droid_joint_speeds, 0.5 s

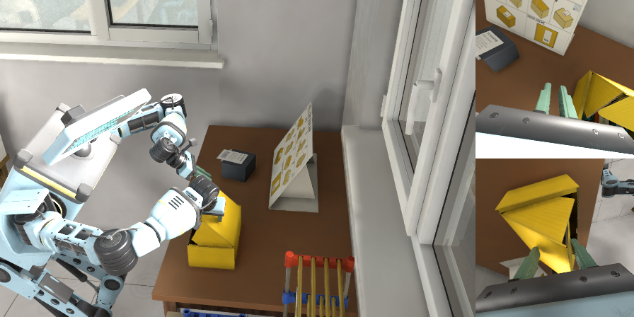R joints 133 29 -87 84 114 -76 -36, 573 -61 170, -3 46 -89, -100 -1 3, 61. L joints 132 41 -91 131 50 -101 101, 527 180 154, 72 20 -67, 26 -97 -1, 16. Torso joints 304. Base. Camera 816 -1330 1253, -10 83 -55, 99 11 -1

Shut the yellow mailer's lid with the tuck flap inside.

[0.05, 0.27, -0.20, 0.73, -0.67, 0.58, 0.32, 0.45, 0.20, 0.12, -0.11, -0.06, 0.20, 0.21, -0.11, 0.85, -0.007, 0.000, 0.000, 0.000]
